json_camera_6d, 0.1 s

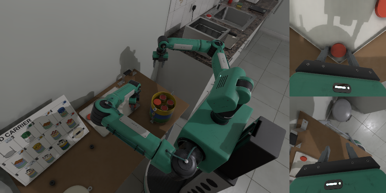R 105 -238 1299, -9 62 78, 100 2 10, 55. L -89 63 1245, -8 62 78, 9 -78 62, 60. Base. Camera 1034, 8 -62 -78
{"right": {"position": [0.105, -0.238, 1.299], "rotation": [-0.042, -0.782, 0.621, 0.995, 0.022, 0.096], "gripper": 0.055}, "left": {"position": [-0.089, 0.063, 1.245], "rotation": [-0.992, -0.126, -0.007, 0.094, -0.775, 0.625], "gripper": 0.060}, "base": [0.000, 0.000, 0.000]}

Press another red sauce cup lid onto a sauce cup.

{"right": {"position": [0.105, -0.238, 1.300], "rotation": [-0.042, -0.782, 0.621, 0.995, 0.023, 0.096], "gripper": 0.055}, "left": {"position": [-0.089, 0.063, 1.245], "rotation": [-0.992, -0.126, -0.007, 0.094, -0.775, 0.624], "gripper": 0.030}, "base": [0.000, 0.000, 0.000]}
